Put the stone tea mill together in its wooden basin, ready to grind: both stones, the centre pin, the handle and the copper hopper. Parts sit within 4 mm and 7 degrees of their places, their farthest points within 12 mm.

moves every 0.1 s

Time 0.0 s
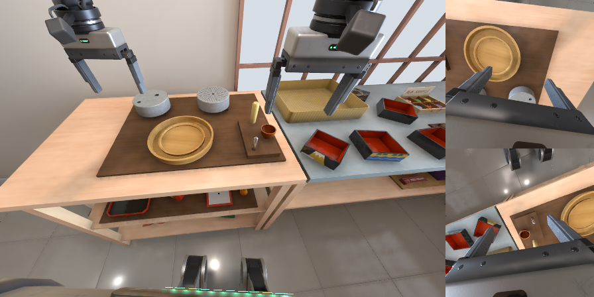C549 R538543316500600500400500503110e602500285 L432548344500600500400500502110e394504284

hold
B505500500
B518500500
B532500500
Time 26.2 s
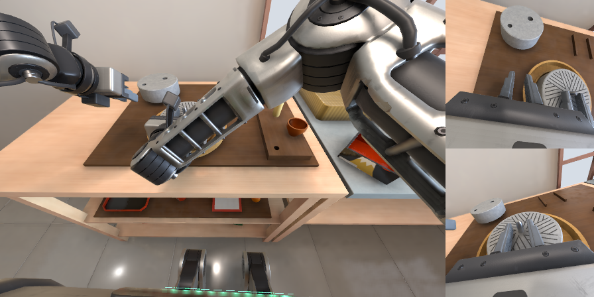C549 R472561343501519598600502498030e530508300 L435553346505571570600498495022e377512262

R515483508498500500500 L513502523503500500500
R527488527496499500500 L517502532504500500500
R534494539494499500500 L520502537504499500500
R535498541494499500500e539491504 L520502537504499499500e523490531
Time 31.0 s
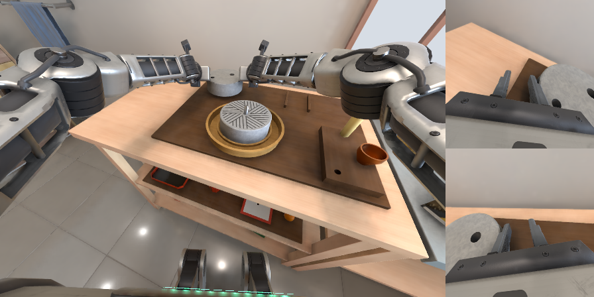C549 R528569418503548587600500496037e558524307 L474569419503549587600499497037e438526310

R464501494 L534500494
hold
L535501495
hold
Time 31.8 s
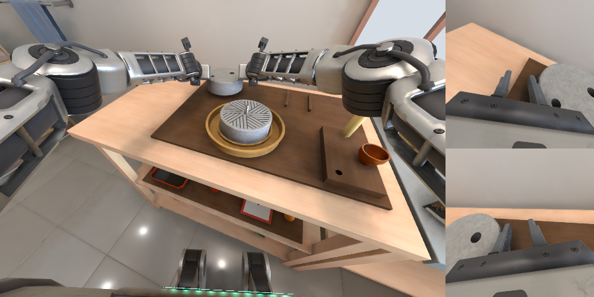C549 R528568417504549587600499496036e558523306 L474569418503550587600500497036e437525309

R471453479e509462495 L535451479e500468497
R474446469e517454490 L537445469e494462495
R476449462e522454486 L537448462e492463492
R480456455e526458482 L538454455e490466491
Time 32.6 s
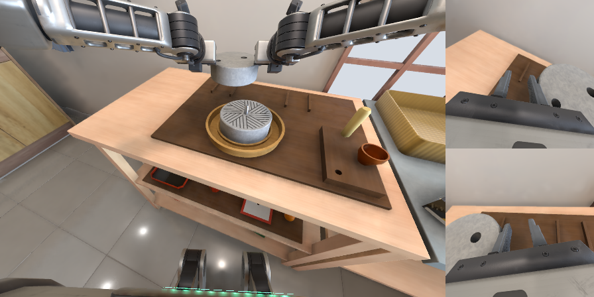C549 R536544388503550587600499496036e584495293 L481544389503550587600500496036e421503301

R489485441e525484477 L534485441e501484494
R490486441e524486476 L532486441e504484495
R491488442e522489476 L530487442e508485496
R491491446e519493478 L529491445e511487498
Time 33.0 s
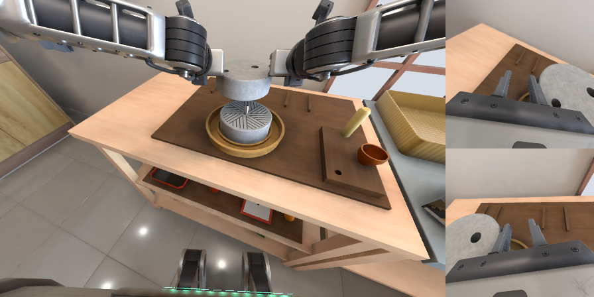C549 R542543363503550587600500496036e598491282 L487543364503550587600500497036e418498298

R491495452e516496482 L527495452e514490500
R489499465e509499490 L524499465e514494503
R486500477e503500497 L521500477e513497504
R483498487e498499501 L518498487
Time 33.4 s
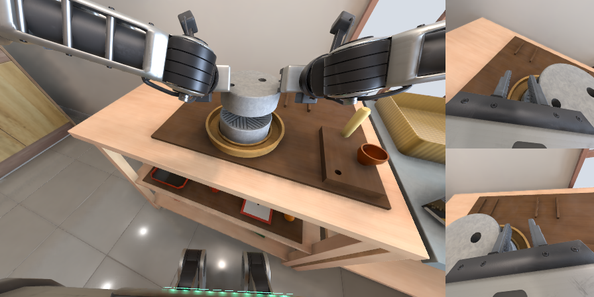C549 R545546351503550587600500497036e605492277 L490546352503550586600500497036e420496298

Re496497502
R482490496
hold
hold
R483491494503496502500 L517491494503503497500
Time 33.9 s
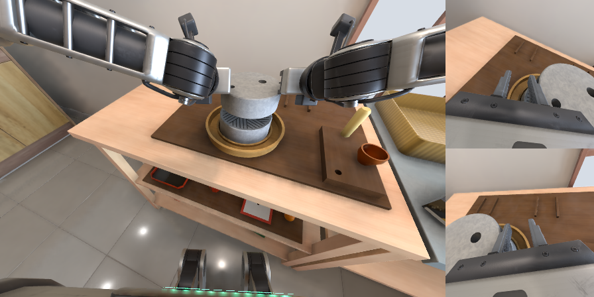C549 R545546351503550587600500497036e605492276 L490547351503550587600500497036e421496298

R484492492504496502500 L518492492504503497500
R484496493 L518496492
R483499495 L517499494
R482502496 L516503496
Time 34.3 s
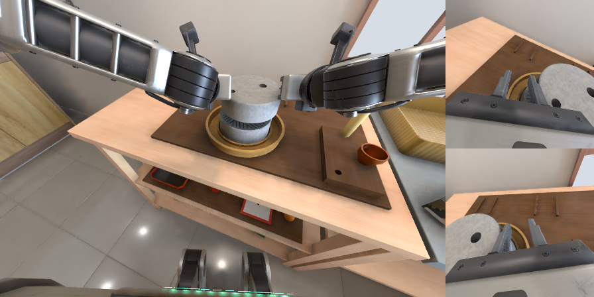C549 R545549350503548588600500497036e606494277 L491549350503548588600500497036e421497299

R482503496 L516503496
R482508496e495509511 L517508496
R482514497e497513512 L517514496
R482518497498495501500 L517519496
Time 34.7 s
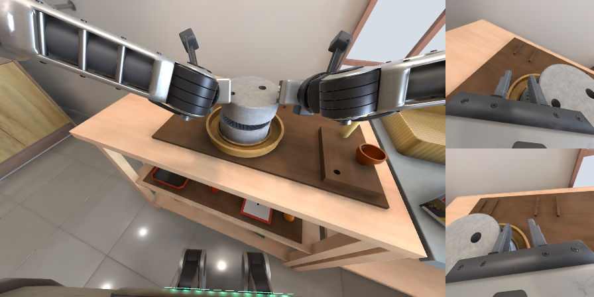C548 R545550350502545590600502496036e607498280 L491550351504545589600498497035e422499301

R483522498 L517524497
R483520499 L517521499
hold
L517513502
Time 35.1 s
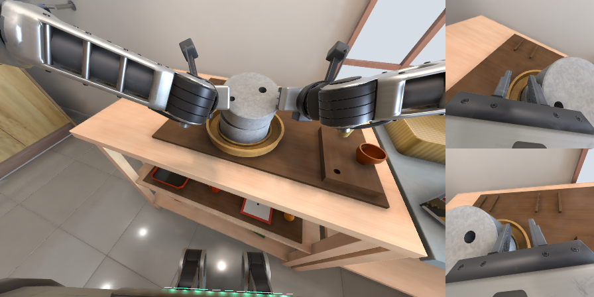C548 R545553350500545589600502498036e608500280 L491553350504546589600498496035e422501302

hold
hold
hold
hold
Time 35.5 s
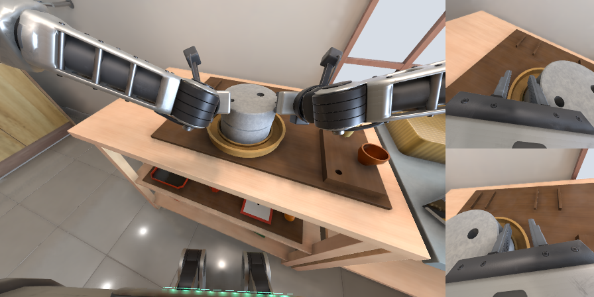C549 R545557349502548587600500497037e606500281 L491557351502548587600500497036e423502302

L518490495
hold
R483490497 L517491495
R482491498 L517491496
R482494498 L517494496
R482497498 L517497496
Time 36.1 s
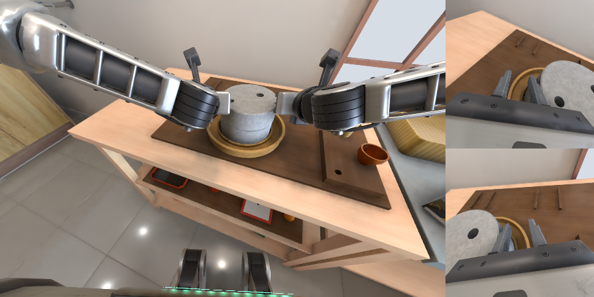C549 R545557350502548587600500497036e606501281 L490558351502548587600500497036e423503302

R482497497 L517497495
hold
hold
R490497498 L508497497e501497499
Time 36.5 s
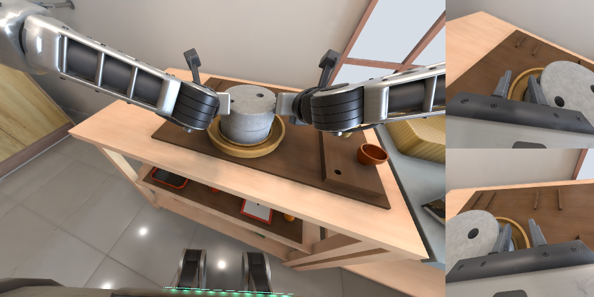C549 R545558350502548588600500497036e606501282 L491558351502548588600500497036e423503302

R498494499e508506494 L500494499e493495495
R503485499e513506488 L496483500
R509475499e514500483 L490471500
R520473496497503501500 L478469496495500500500
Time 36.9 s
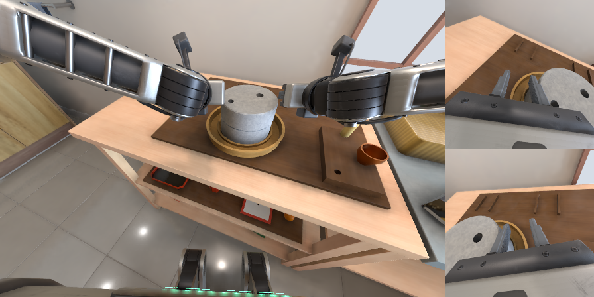C549 R547552350499547588600501501040e611502277 L488551351506547588600498494040e418499299

R529475492493505501500 L467471491489499501500
R538484486489507502500 L458477486485499501500
R545495483486509503510 L455484484483500501500
R547500482485511503500 L461489486485500500500e464500468
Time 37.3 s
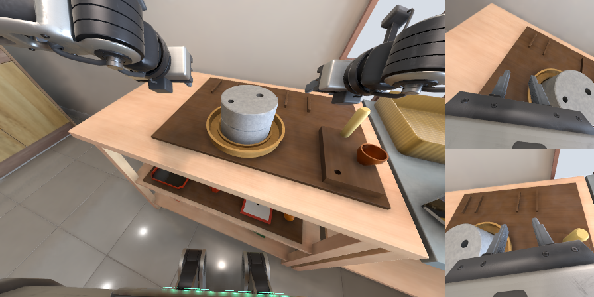C549 R565545344507562578599504488050e620503263 L470541345505566575600498495040e400495285

R547500481485511503500 L472492489489500500500e477499476
R548500481484511503500 L485497494494500500500
R547500482485510503500 L495499499
R537500485488508502500
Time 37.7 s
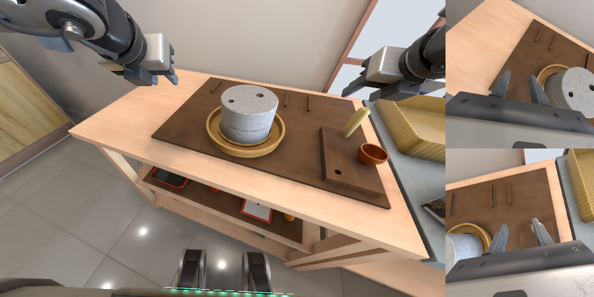C549 R585545336514578561596504473050e626508252 L464539343506571570600497495040e394495279

R526500489491506501500
R513500494
hold
R501500500
hold
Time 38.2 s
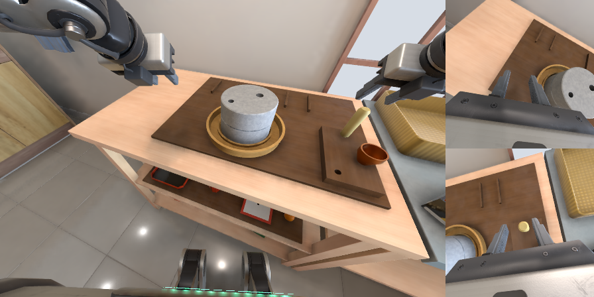C549 R589545334516581556595503469050e627511249 L464539343506571570600497495040e394495279

R500502500
R501509501499501500500
R502518503499502499500
R503528504499502499500
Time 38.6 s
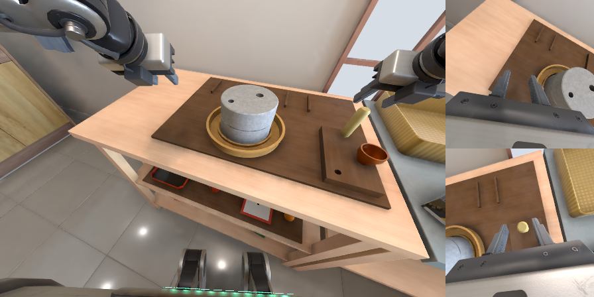C549 R590549335517582555595502468050e627511250 L464539343506571570600497495040e394495279

R503532504499501498488e501511506
R503528504499501499500
R502519503
R501509502
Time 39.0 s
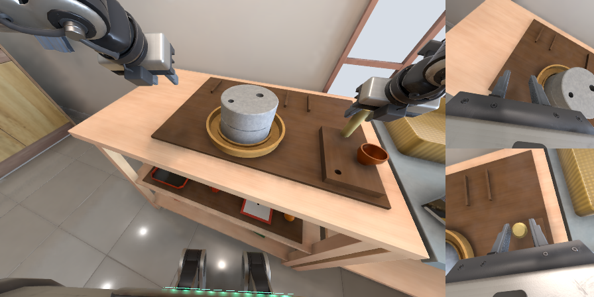C549 R591560336519582554594500466038e627515252 L465539343506571570600497495040e394495279

hold
hold
R500500500500500500461
hold
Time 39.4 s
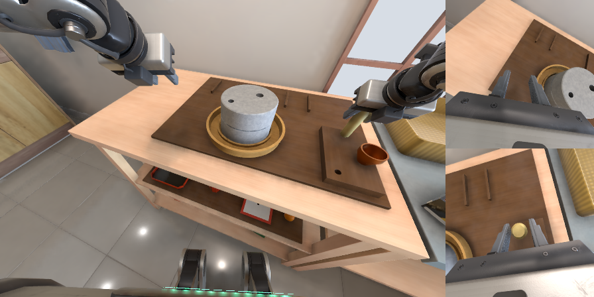C549 R591561337519582554594500466033e627515252 L465539343506571570600497495040e394495279

hold
hold
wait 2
R500487500
R499473500500499500500
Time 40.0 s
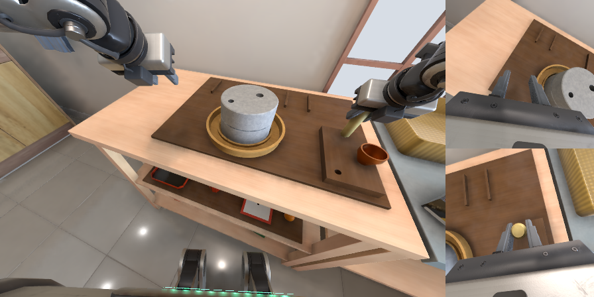C549 R591561337519582554594500466025e627514252 L465539343506571570600497495040e394495279

R492459501500495500500
R483453502500491500500
R473451502500489500500
R466454503500488500500e488473513
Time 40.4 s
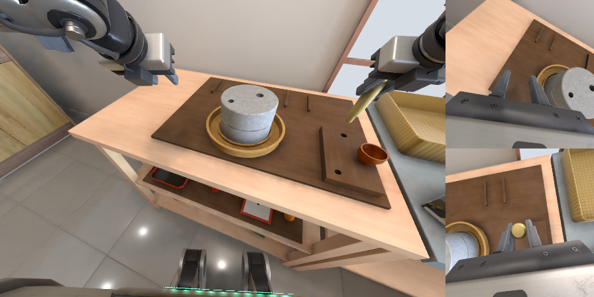C549 R586543337514582555597500475025e625508254 L464539343506571570600497495040e394495279

R458461503500488499500e484470517
R453467504500488500500e481471519
R448478504500488500500e479474521
R444486505500488500500e477477523
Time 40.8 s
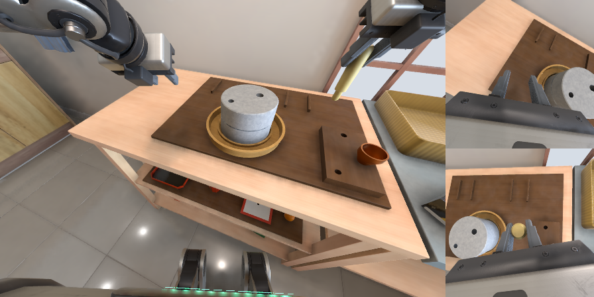C549 R565526338504582557600500495025e617496262 L465539343506571570600497495040e394495279

R442494505500488500500e475480525
R441496504500488501500e473482525
R441497504501489501500e471484525
R441498504501489500500e468486525
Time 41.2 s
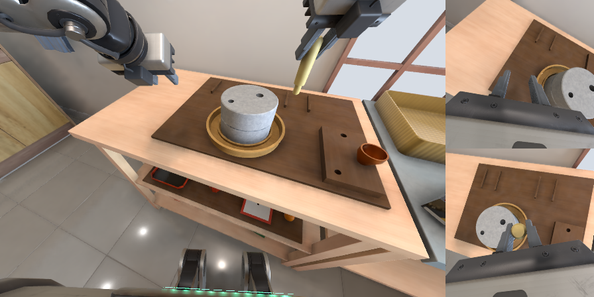C549 R543524340495582557600500510025e605488273 L464539343506571570600497495040e394495279

R441498504500489500500e466487524
R442498504500488501500e464490523
R442499504500488501500e464493522
R446503504500489500500e464496520
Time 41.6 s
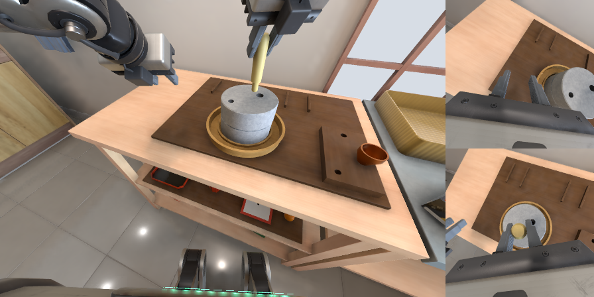C549 R515524341484582555596500528025e589483283 L464539343506571570600497495040e394495279

R462511502500493500500
R480517501500496501500
R494513500
R499505500
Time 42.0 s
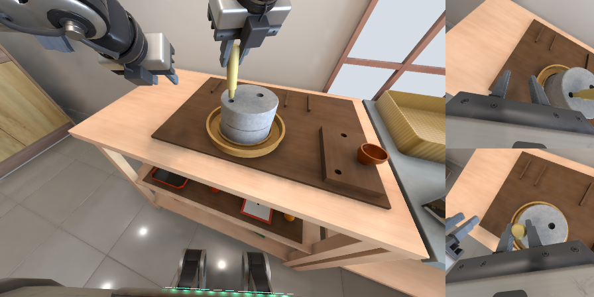C549 R503529342480582553594500535025e582484287 L465539343506571570600497495040e394495279

hold
hold
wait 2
R500504500
R501508500
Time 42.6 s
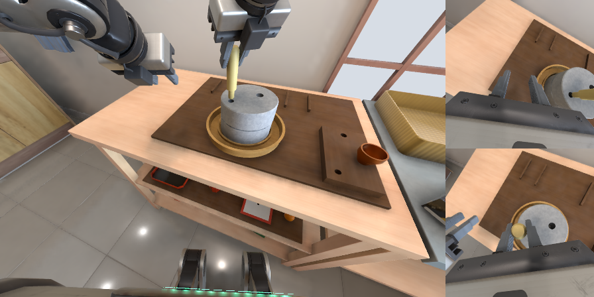C549 R504529342480582553594500535025e582484287 L464539343506571570600497495040e394495279

R501512500
R500513500
R500515500
R501518500500500500500
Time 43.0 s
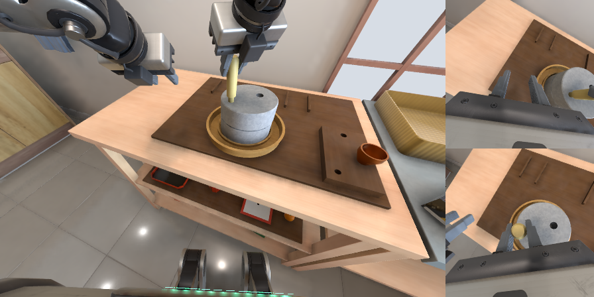C549 R504534342480582554594500535025e583486289 L464539343506571570600497495040e394495279

R501520500
R500518500
R500513500
hold
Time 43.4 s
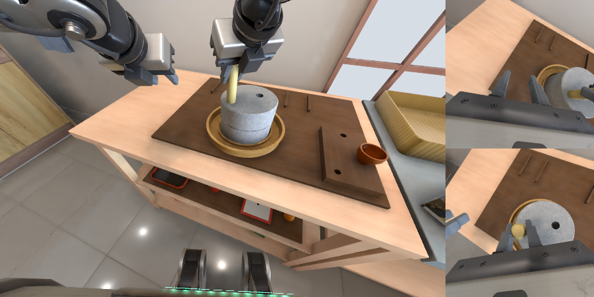C549 R504537342479581555594500535025e583487289 L464539343506571570600497495040e394495279

hold
R500507500
R500501500498500499520
R500500499
R500498500
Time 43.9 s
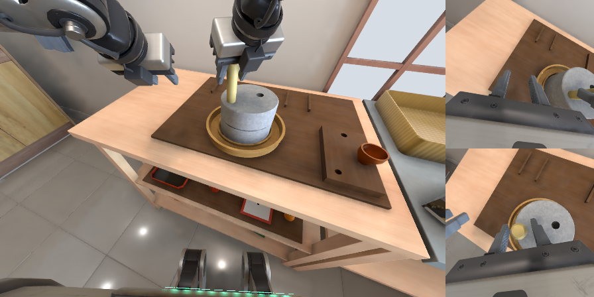C549 R504537342480582554594500535045e583487289 L464539343506571570600497495040e394495279

hold
hold
hold
R500498499
R501488497
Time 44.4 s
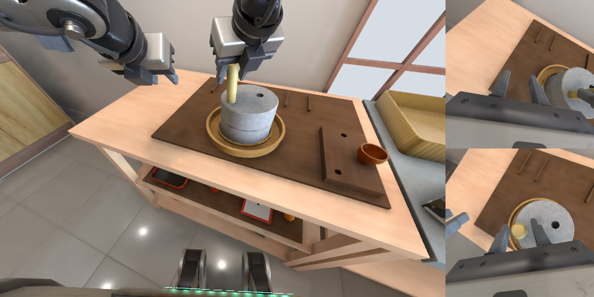C549 R504537342480582554594500535045e583487289 L465539343506571570600497495040e394495279

R504477494
R512470489499503500500
R521471485498506500500e514487481
R534489483497509500500e523493480
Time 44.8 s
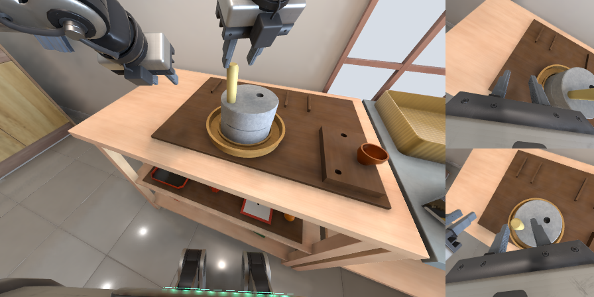C549 R509526337482582553595501531045e587483284 L465539343506571570600497495040e394495279

R545510483496513500535e531503481
R550522483495515501500e533509482
R550523483495515501500e533512481
R550522483495515500500e531513480
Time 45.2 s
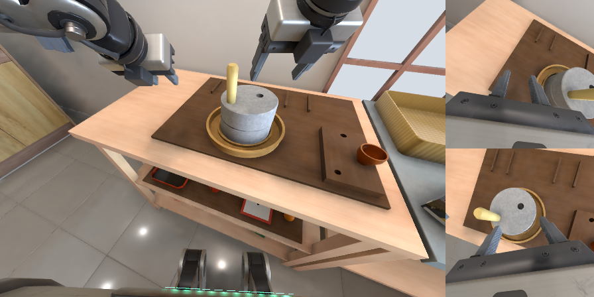C549 R526532331490585551599503514080e601486276 L464540343506571570600497495040e394495279

R550522483494515500500e530516478
R549521483494515500500e529518477
R549521483495515500500e528520476
R550521483495515500500
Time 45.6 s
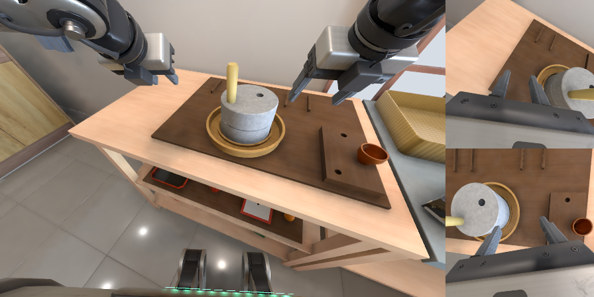C549 R548540324500589546600504492080e614493266 L464539343506571570600497495040e394495279

R550522482494515500500
R549522482494515500500
R549521482495514499500
R549521482495514499500
